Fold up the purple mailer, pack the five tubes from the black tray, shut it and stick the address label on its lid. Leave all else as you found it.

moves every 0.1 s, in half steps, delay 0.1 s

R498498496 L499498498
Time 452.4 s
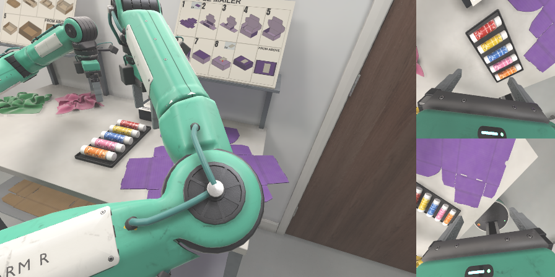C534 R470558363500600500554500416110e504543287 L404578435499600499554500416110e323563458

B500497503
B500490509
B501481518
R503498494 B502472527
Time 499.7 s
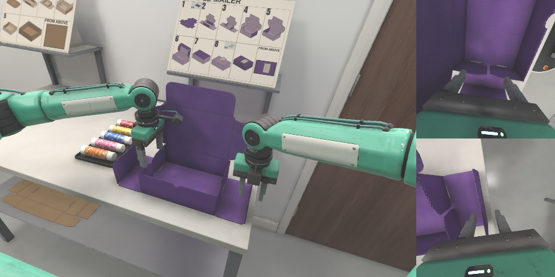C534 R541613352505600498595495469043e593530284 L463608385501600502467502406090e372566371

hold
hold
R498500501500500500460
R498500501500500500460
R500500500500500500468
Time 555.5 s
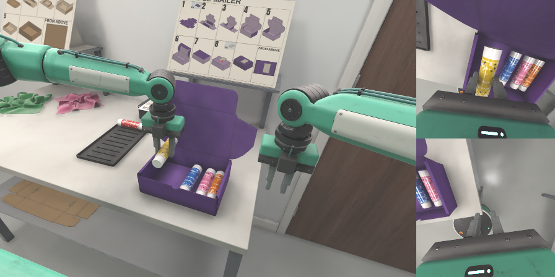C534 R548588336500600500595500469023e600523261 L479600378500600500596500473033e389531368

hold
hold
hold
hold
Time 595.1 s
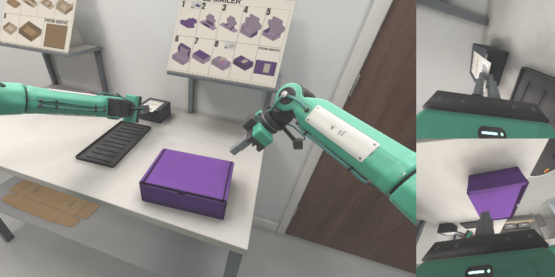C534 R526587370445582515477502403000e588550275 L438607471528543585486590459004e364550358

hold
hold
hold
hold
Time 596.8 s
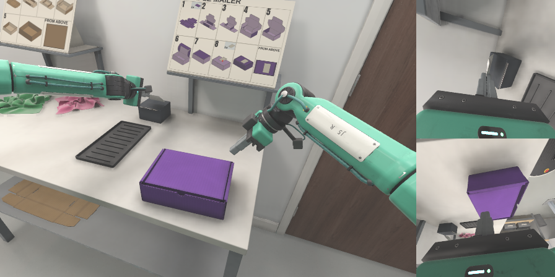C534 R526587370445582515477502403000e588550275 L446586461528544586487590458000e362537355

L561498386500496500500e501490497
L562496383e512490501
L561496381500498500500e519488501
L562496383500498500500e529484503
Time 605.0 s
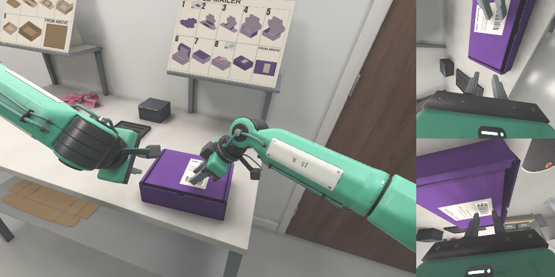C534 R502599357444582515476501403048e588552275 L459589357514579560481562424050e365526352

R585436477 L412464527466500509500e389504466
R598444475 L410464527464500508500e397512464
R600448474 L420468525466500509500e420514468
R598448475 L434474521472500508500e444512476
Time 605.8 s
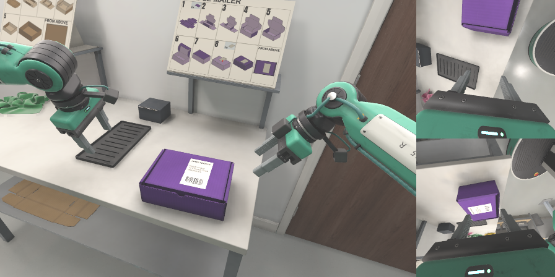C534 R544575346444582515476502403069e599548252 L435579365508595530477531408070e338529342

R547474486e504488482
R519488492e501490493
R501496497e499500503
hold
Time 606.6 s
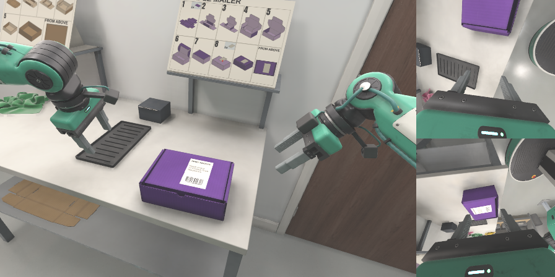C534 R549573345445582515476501403069e600547249 L435579365507595531477531408070e338529342

hold
hold
hold
hold
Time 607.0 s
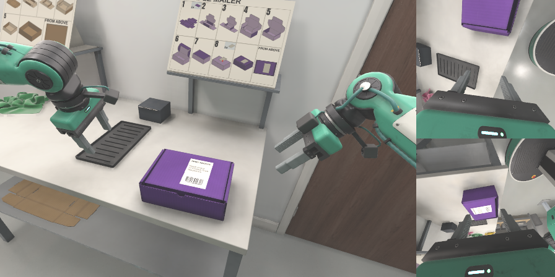C534 R549573345445582515476501403069e600547249 L435579365507595531477531408070e338529342

done
